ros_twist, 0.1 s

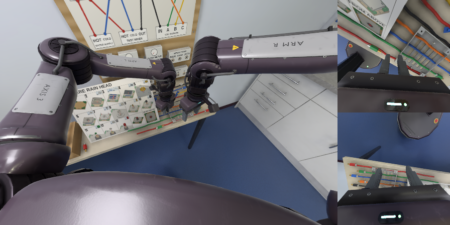R 433 -40 211, 0 0 -100, -71 71 0, 60. L 518 91 93, 0 0 -100, 86 -52 -1, 19. Base. Camera 129 11 635, 58 9 -81, 16 -99 0

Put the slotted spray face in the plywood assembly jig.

right_twist: {linear: {x: 0.000, y: 0.000, z: 0.000}, angular: {x: 0.00, y: 0.00, z: 0.00}}
right_gripper: {position: 0.060}
left_twist: {linear: {x: 0.082, y: -0.045, z: -0.056}, angular: {x: 0.01, y: -0.01, z: -0.71}}
left_gripper: {position: 0.019}
cmd_vel: {linear: {x: 0.000, y: 0.000}, angular: {z: 0.00}}
